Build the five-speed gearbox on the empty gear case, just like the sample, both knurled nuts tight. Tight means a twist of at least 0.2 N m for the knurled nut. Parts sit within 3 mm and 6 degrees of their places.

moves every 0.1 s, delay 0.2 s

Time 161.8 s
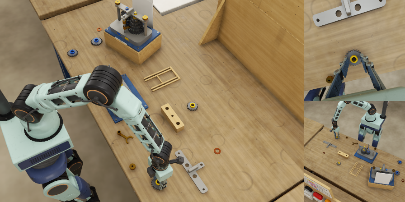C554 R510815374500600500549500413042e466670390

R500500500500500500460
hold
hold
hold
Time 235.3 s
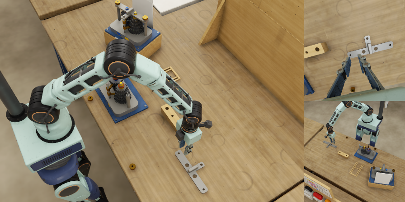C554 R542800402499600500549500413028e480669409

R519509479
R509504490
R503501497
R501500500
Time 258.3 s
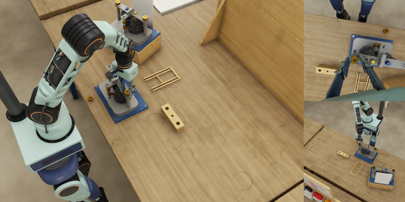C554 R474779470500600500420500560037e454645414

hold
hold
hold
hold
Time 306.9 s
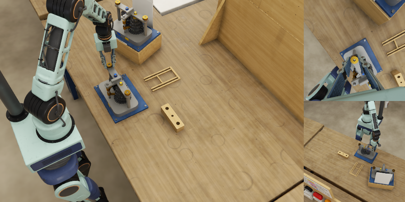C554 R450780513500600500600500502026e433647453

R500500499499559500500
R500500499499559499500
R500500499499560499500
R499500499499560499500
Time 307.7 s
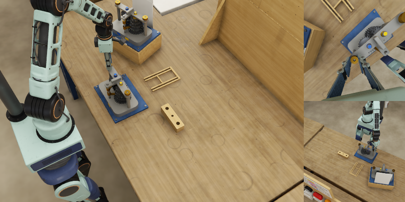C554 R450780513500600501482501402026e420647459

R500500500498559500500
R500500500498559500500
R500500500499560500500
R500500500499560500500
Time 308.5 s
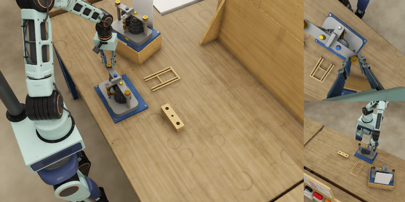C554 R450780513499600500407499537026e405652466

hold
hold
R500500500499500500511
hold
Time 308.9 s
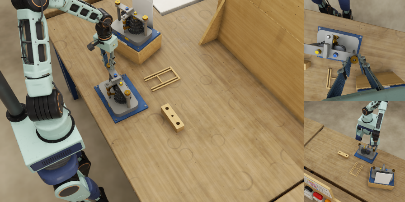C554 R450780512500600501416499555026e403652466

hold
R500500500
R500500500500487500500
R500500500501463500500
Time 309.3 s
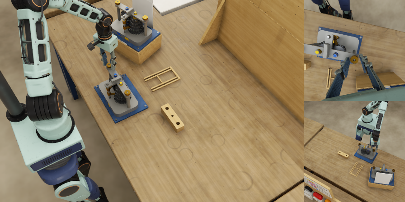C554 R450780513500600500416500555037e403652466

R500500500501447500500
R500500500500441500500
R500500500500442500500
R500500500501441501500
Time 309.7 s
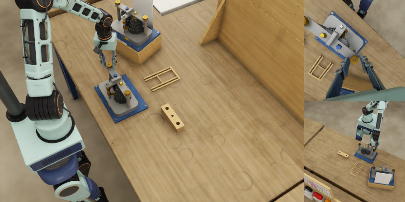C554 R450780513500600500402500478037e409650464

R500500499500441501500
R500500500500441501500
R500499501501441501500
R500499500501442501500
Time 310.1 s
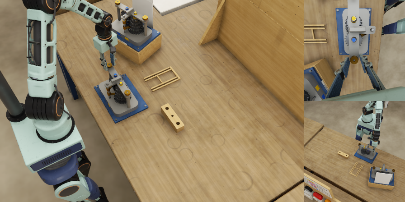C554 R450780513500600500455500411037e416648460

R500500499500441500500
R500501500500442500500
R500500500500441501500
R500500500500442501500
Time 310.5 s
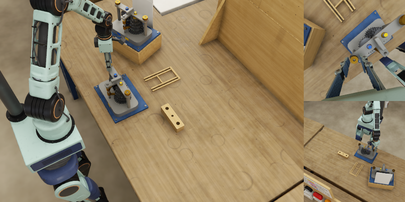C554 R450780513500600500531500405037e423647457

R500500500501441501500
R500500500501441501500
R500500500500441500500
R500500500500441500500
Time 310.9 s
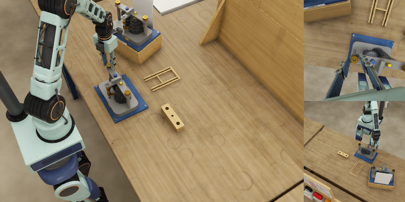C554 R450780513500600500597500474037e430647454

R500500500500441501500e513502495
R500500499500441501500
R500500500500442501500
R500500500501442500500
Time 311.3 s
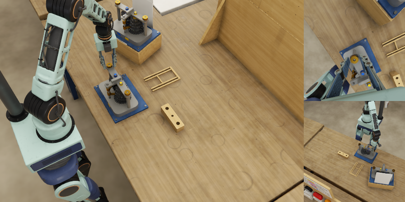C554 R450780513500600500587500549037e436648452

R500500500501441500500
R500500500500442501500
R500500500500442501500
R500500500500442500500
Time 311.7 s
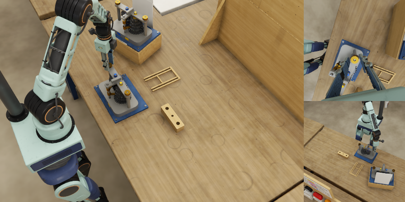C554 R449780513500600500517500599037e444650449

R500500500501441500500
R500501500500441501500
R500501500500442501500
R500500500500442501500
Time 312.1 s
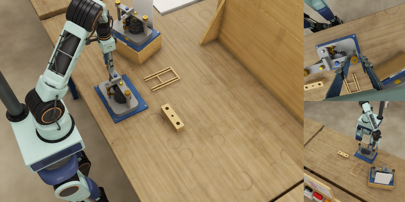C554 R449780512500600500434500575037e452653446

R500500500501455500500
R500500500501479500500
R499500500500495500500
hold
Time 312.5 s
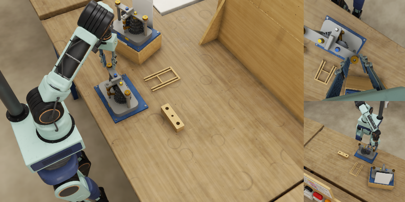C554 R449780513500600500403500522037e458656444

hold
R501500500500500500463
hold
hold
hold
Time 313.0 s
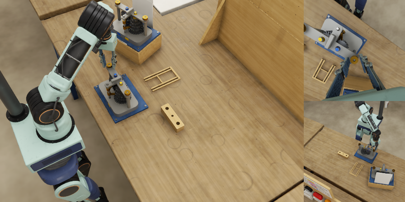C554 R450780513500600500402500522035e458656444

hold
hold
R500500500500513500500
R500500500500536500500
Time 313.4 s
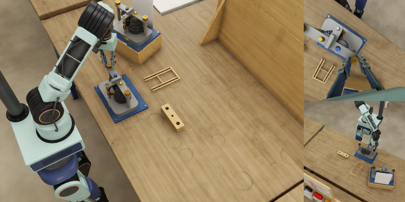C554 R450780513500600500402500522026e458656444

R500500500500551500500
R500500500499555500500
R500500500499557499500
R500500500499556499500
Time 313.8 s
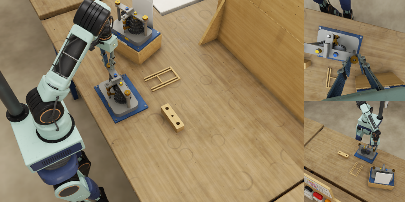C554 R450780513499600500429499570026e452653446

R500500500499556499500
R500500500499556499500
R500500500499556499500
R500500499499556499500
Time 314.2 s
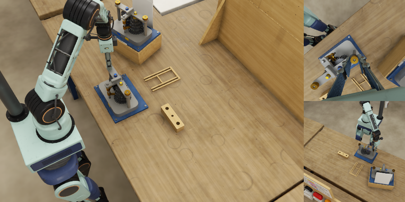C554 R450780513499600500505500600026e444650449

R500500499499556500500
R500500499499556500500
R500500499499556500500
R500500499499557500500
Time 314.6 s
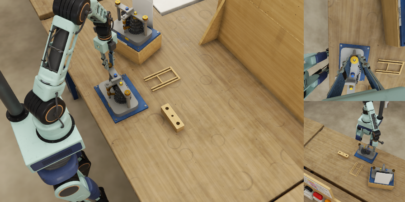C554 R450780513500600501578500563026e437648451

R500500499499556500500
R500500499499556500500
R500500499499555500500
R500500499499556500500
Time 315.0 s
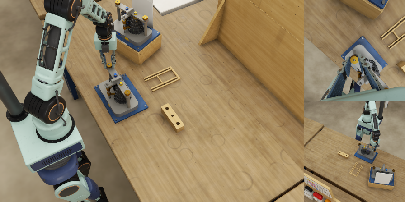C554 R450781513500600501598500483026e431647454

R500500499499556500500
R500500499499556500500
R500500500499556500500
R500500500499556499500
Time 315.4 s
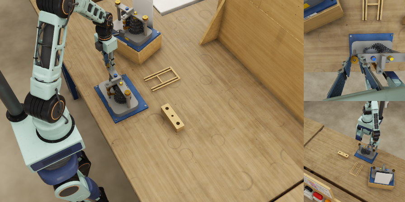C554 R450781513500600501552501415026e425647457

R500500500499557499500e480502510
R500500500499556500500
R500500500499556500500
R500500500498556500500
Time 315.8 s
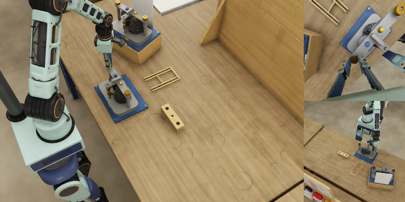C554 R450781513500600501471501404026e418648460

R500500500498556500500
R500500500499557499500
R500500501500555499500
R500500500500549500500
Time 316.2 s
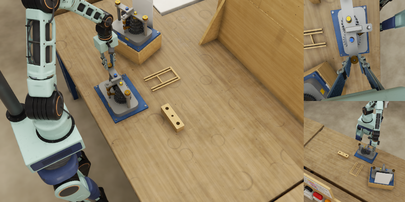C554 R450781513500600500405500468026e411650463

R500500500499543500500
R500500500499535500500
R500500501500527499500
R500500500500520499500
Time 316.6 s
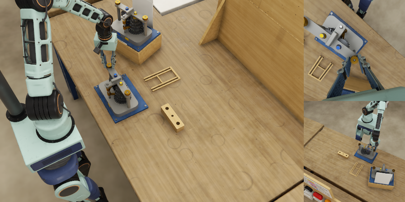C554 R450781513500600500403500525026e405652466

R500500499500515500500
R500500499500512500500
R500500500500508500500
hold
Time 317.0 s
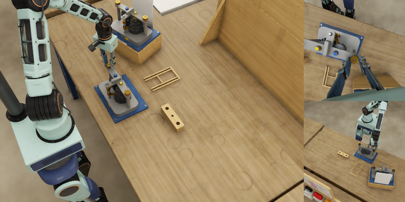C554 R450781513500600500414500550026e403652466

hold
R500500500500500500513
hold
hold
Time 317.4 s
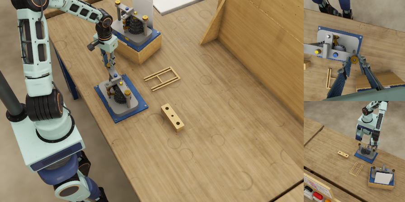C554 R450781513500600500416500554026e403652467

hold
hold
hold
R500500500500476500500
R500500500500452500500
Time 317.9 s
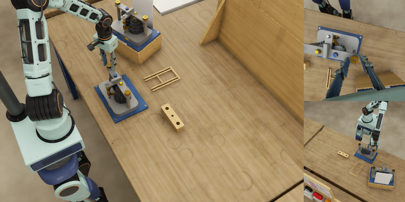C554 R450781513500600500416500554039e403652467

R501500500500443501497
R500500500500443501500
R500500501501441500500
R499500501501442500500
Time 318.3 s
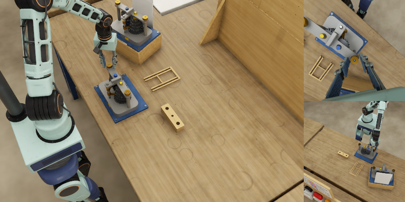C554 R450781512500600500400500490036e410650464

R500500499500442501500
R500500500500446501500
R500500500501467501500
R500500500500488500500
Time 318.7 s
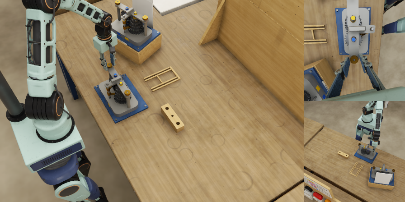C554 R450781513500600500444500417036e417648461

R500500500500498500500
hold
hold
R500500499500501500464
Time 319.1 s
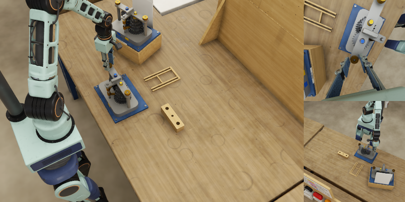C554 R450781513500600500461500408036e418648460

hold
hold
hold
hold
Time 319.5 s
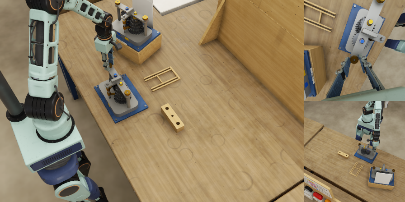C554 R450781513500600500461500408027e418648460

hold
R500500500500503500500
R500500500500519500500
R500500500499537500500
